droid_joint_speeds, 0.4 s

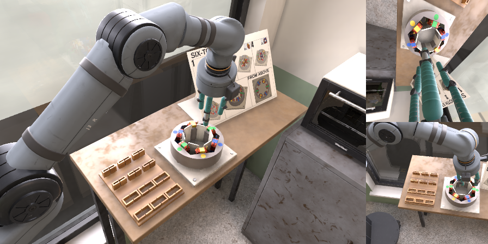R joints -2 19 45 64 -7 69 96, 730 -99 188, 24 11 -96, -67 74 -9, 57. Torso joints 916. Base. Camera 125 -336 727, 65 35 -67, 52 -85 6

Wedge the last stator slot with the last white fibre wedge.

[-0.45, 0.35, -0.53, 0.81, -0.06, -0.72, 0.43, 0.22, 0.000, 0.000, 0.000, 0.000]
